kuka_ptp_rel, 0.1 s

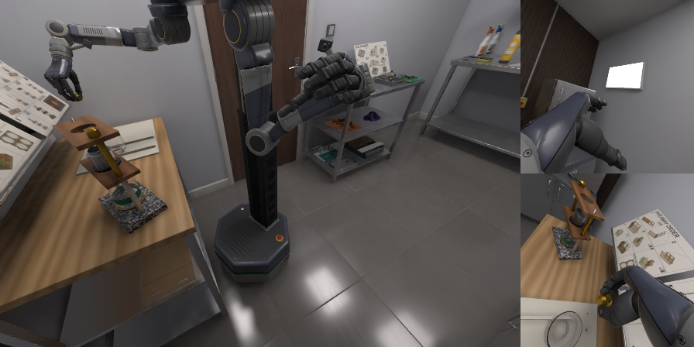R joints 85 82 -79 75 112 -79 -61, 449 -452 1162, 2 0 -100, 66 75 2, 18, tips 15 30 124, 24 62 125, 6 62 125, -11 43 56, -22 42 51. L joints 88 11 20 113 101 -92 -10, 239 476 1281, 92 -28 -26, -38 -63 -67, 96, tips 15 12 123, 21 -106 124, 4 -106 125, -13 -107 122, -28 -104 102. Torso joints 744. Base. Camera 497 667 1385, -53 -58 -62, -71 70 -5

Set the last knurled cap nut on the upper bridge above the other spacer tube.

R: PTP_REL {A1 -2.13, A2 0.77, A3 0.74, A4 0.31, A5 0.96, A6 -1.90, A7 -0.83}
R: GRIP(2.7)
L: PTP_REL {A1 0.01, A2 0.07, A3 0.00, A4 0.04, A5 -0.01, A6 0.01, A7 0.10}
